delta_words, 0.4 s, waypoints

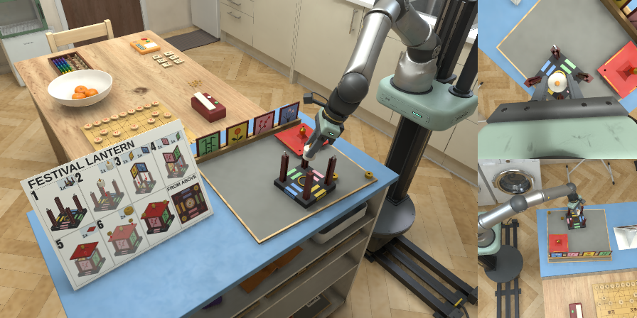R 213 692 863, -38 93 3, 10 1 100, 36. Base. Camera 858, 0 65 76, 100 -1 0

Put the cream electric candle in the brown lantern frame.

R down 79 tipaway 0 close 36
